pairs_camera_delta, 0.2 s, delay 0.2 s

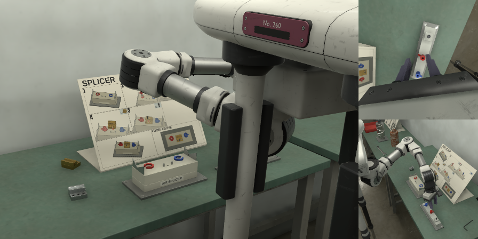R 227 35 1379, 7 85 51, 87 19 -45, 38. Base. Camera 595, 2 -94 -33

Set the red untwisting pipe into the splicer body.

position x=+0 y=+6 z=+2 rotation rx=-1.0 ry=-1.4 rz=-0.6 | base forward=+0 left=+0 turn_left=+0.0
